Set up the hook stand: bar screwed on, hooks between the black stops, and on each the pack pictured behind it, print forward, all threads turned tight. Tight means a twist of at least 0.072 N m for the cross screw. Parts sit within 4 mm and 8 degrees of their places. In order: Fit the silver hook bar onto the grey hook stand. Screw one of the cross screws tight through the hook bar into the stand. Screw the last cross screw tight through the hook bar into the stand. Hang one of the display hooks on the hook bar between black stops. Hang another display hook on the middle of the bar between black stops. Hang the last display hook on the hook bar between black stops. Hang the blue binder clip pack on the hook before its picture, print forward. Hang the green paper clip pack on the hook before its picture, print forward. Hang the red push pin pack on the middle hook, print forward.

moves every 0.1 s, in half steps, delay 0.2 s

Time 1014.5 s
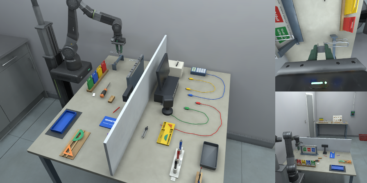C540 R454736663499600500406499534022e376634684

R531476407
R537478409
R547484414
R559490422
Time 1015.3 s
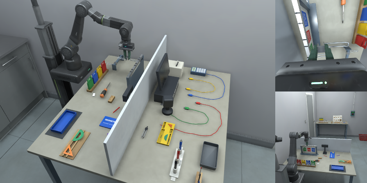C540 R475730626499600500406499535022e400648668

R524514493
R506502498500500498500
R496498502
hold
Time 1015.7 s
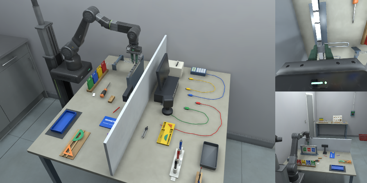C540 R485734623499600500406499535022e406653666

hold
hold
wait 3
R502506502
R504514502
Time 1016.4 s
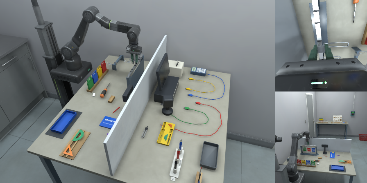C540 R485734623500600500406500535022e406652666

R504516502
R502512502
R500506500
R502502498
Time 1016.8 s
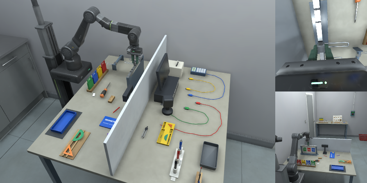C540 R486738623500600500406500535022e407654666

R502506498
R500514500
R500518500
R498518500
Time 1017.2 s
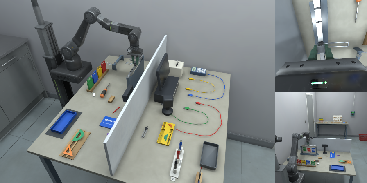C540 R486739623499600500406499534022e408655665

R498516500
R498512502
R498506502
R498504500
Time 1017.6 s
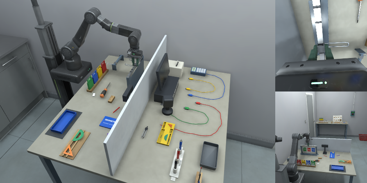C540 R486743623500600500406500535022e409655665

hold
hold
R498498500
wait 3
R498498500500500500514
hold
hold
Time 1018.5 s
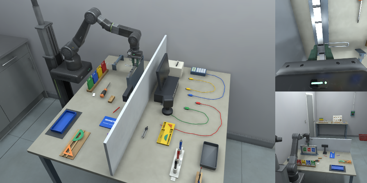C540 R486744623500600500406500534022e409655665

hold
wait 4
R498498504
hold
hold
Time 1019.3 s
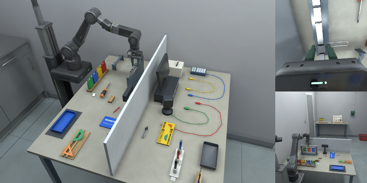C540 R486744623500600500406500534036e409655665

hold
R498468502
R494438506500500500504
R477430527
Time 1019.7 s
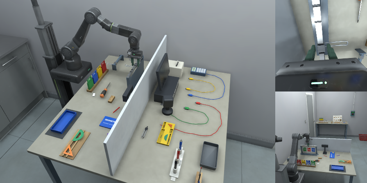C540 R486743623499600500406499534036e408655666

R462442551
R447466570
R441490578
R439504582500500500500
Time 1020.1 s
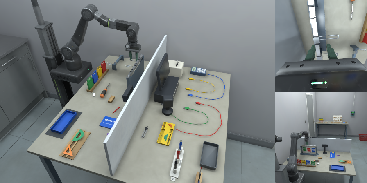C540 R480730631500600500406500535040e398646672

R439510582
R439518580
R439526578
R441534576
